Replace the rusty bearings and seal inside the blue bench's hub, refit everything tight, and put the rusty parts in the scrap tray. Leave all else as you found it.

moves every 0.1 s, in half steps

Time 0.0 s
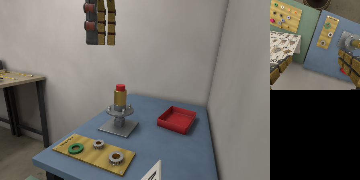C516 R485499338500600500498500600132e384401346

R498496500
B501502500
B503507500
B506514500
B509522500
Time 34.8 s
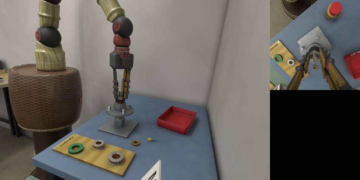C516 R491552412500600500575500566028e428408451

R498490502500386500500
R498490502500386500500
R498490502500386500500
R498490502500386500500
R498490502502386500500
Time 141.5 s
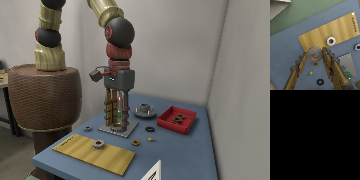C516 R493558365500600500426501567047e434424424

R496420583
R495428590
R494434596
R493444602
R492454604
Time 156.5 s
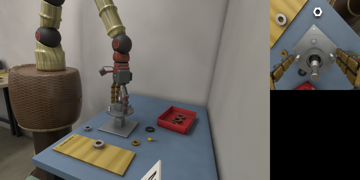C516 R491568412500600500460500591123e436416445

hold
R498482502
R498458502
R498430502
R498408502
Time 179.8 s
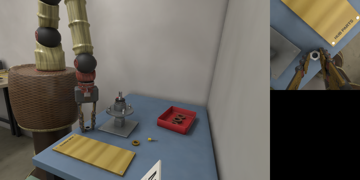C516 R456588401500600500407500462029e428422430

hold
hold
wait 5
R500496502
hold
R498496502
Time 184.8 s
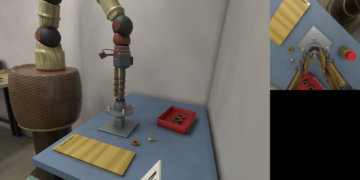C516 R491551412500600500472500596028e428407450

R498502502500616500500
R498502502500616500500
R498502502500616500500
R498502502500616500500
R498502502500616500500
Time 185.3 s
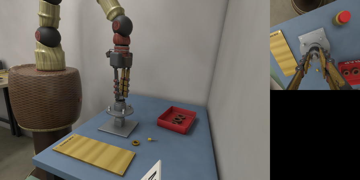C516 R491551412501600500570500571028e428407450

R498502502500614500500
R498502502500616500500
R498502502500616500500
R498500502500616500500
R497500504500616500500
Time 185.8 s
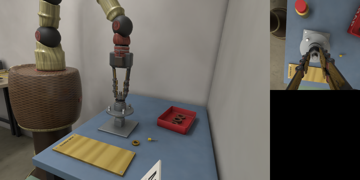C516 R491551412501600500596499474028e428407450

R497500504500616500500
R498500502500616500500
R498500502500616500500
R498500502500616500500
R498500502500616500500
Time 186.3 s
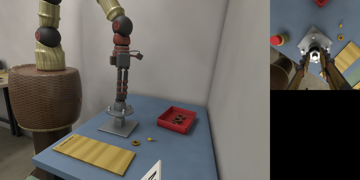C516 R491551412500600500524500403028e428407450

R498500502500616500500
R498500502500608500500
R498500502500568500500
R498500502500526500500
hold
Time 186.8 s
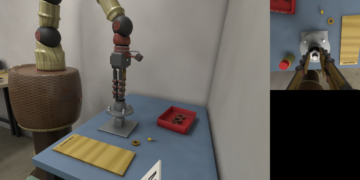C516 R491551412500600500463500407028e428407450

hold
R498500502500500500512
hold
hold
hold
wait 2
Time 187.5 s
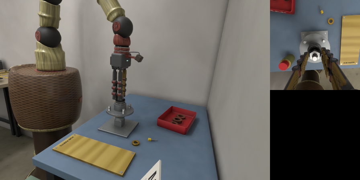C516 R491552411500600500463500407040e428407450

R497494504500492500500
R497494504500452500500
R498496502500408500500
R498496502500388500500
R498496502500384500500
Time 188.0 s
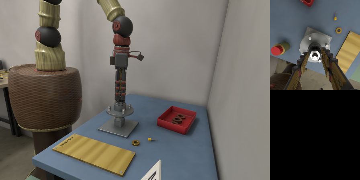C516 R491551412500600500518500402040e428407450

R498496502500382498500
R498496502502382498500
R498496502500382500500
R498496502500382500500
R497496504500382500500
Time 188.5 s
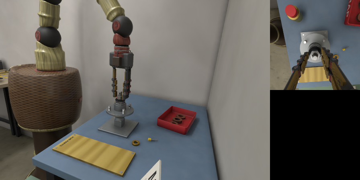C516 R491551412500600500596500471040e428407450

R498496502500382500500
R498498502500382500500
R498498502500384500500
R498496502500384500500
R500496502500382498500
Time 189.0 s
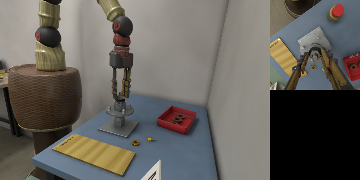C516 R491551412500600500570500571040e428407450

R500496502500382498500
R498496502500382500500
R498496502500382500500
R498498502500382500500
R498498502500384500500
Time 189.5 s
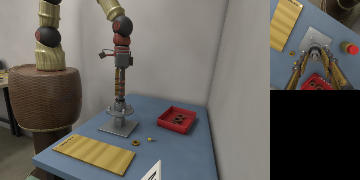C516 R491551412500600500469500595040e428407450

R498496502500384500500
R497496504500382498500
R497496504500382498500
R498496502500382500500
R498496502500390500460
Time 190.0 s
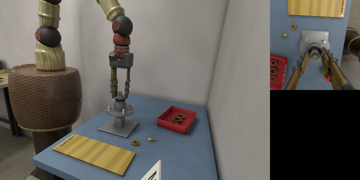C516 R491551412500600500401500516040e428407450

R498498502500432500500
R498498502500476500500
R498496502
Re511492496
hold
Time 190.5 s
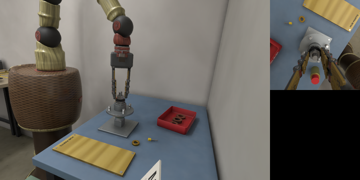C516 R491551412500600500401500486033e428407450

hold
hold
hold
hold
R498498502500508500500
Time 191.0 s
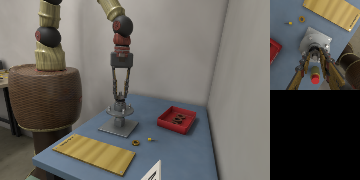C516 R491551412500600500401500486028e428407450

R498498502500548500500
R498500502498592500500
R498500502498612500500
R498500502500616500500
R498500502500618500500
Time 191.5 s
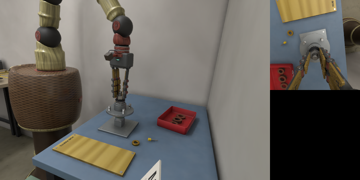C516 R491551412500600500420500559028e428407450

R498500502500618500500
R498500502500618500500
R498500502500618502500
R498500502500618502500
R498500502500618502500
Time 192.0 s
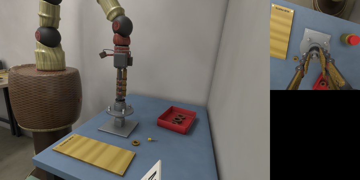C516 R491551412500600500516500599028e428407450

R498500502500618500500
R498500502500618500500
R498500502500618502500
R498500502500618502500
R498500502500618500500
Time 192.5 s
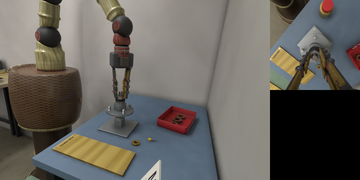C516 R491551412500600500595499531028e428407450

R498500502500618500500
R498500502500618502500
R498500502500616502500
R498500502500616500500
R498500502500618502500
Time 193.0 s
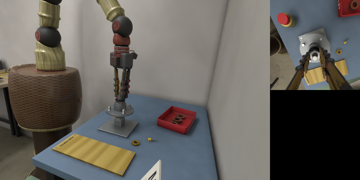C516 R491551412501600500572499431028e428407450

R498500502500618502500
R498500502500618500500
R498500502500618500500
R498500502500610500500
R498500502500570500500
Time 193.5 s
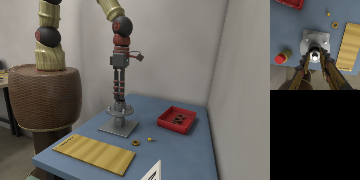C516 R491551412501600500474500403028e428407450

R498500502500526500500
hold
hold
R498500502500500500512
hold
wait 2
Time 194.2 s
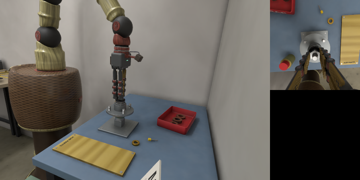C516 R491552412500600500462500407031e428407450

hold
hold
R497494504500490500500
R497494504500450500500
R498496502500408500500
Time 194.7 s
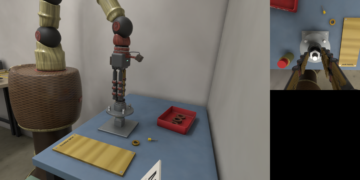C516 R491552412500600500477500403040e428407450

R498496502500388500500
R498496502500384500500
R500496502500382498500
R498496502500382498500
R498496502500382500500
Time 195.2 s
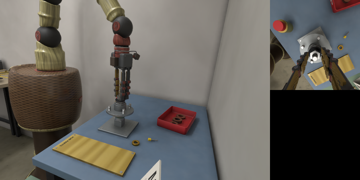C516 R491552412501600500567500425040e428407450

R498496502500382500500
R498496502500382500500
R498496502500382500500
R498496502500382500500
R498498502500384500500
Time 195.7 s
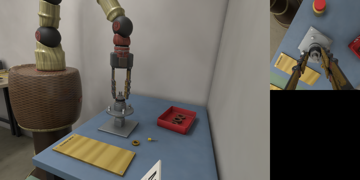C516 R491551412500600500594500535040e428407450

R498498502500384500500
R498496502500382500500
R498496502500382500500
R498496502500382498500
R499496504500382498500
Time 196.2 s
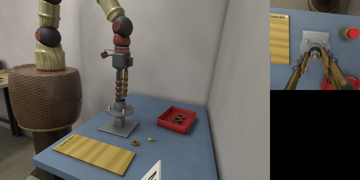C516 R491551412500600500512500599040e428407450

R498496502500384500500
R498496502500384500500
R498498502500382500500
R498496502500382500500
R498496502500382500500
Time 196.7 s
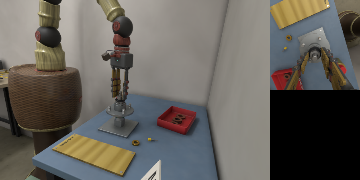C516 R491551412500600500418500557040e428408450

R498496502500382498500
R497498504500390498460
R497496504500432500500
R498496502500476500500
R500496502500496500500
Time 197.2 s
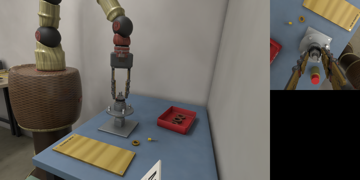C516 R491551412500600500401500486039e428408450

hold
hold
hold
hold
hold
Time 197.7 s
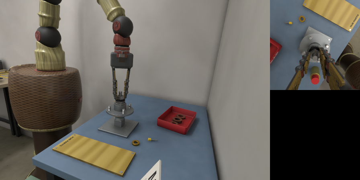C516 R491551412500600500401500486029e428408450

hold
R498498502498508500500
R498498502498548500500
R498500502500592500500
R498500502500614500500
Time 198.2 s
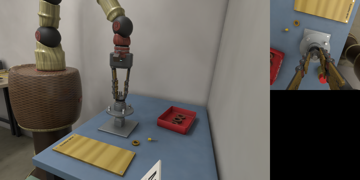C516 R491551412500600500402500520028e428408450

R498500502498618500500
R498500502500618500500
R498500502500616500500
R498500502500616502500
R498500502500618502500
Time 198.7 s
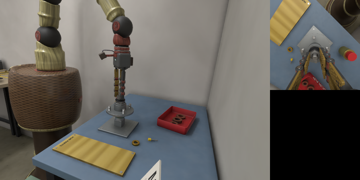C516 R491551412501600500472500596028e428408450

R498500502500618502500
R498500502500618500500
R495500503500618500500
R497500504500618500500
R497500504500618500500
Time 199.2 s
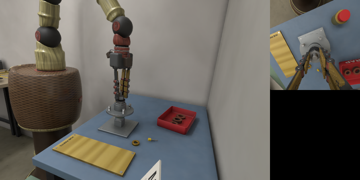C516 R491551412501600500573500569028e428408450

R497500504500618500500
R497500504500618500500
R497500504500618500500
R497500504500618500500
R497500504500616500500
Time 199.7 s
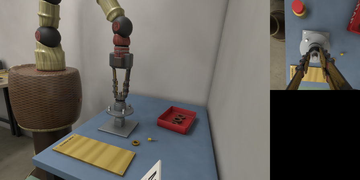C516 R491552412501600500594499467028e428408450

R497500504500616500500
R497500504500618500500
R497500504500618500500
R497500504500618500500
R498500502500618500500
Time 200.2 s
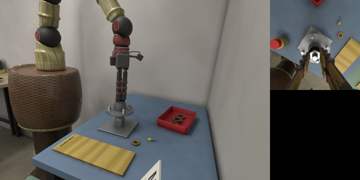C516 R491552412501600500515499401028e428408451

R498500502500610500500
R498500502500570500500
hold
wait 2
R498500502500500500512
hold
